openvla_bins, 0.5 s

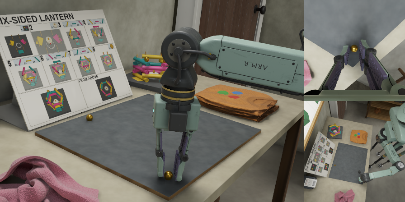R 36 134 773, -8 94 33, 100 6 7, 22. Base. Camera 415, 8 -94 -33

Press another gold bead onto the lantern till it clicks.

128 131 129 128 128 128 0 128 128 128
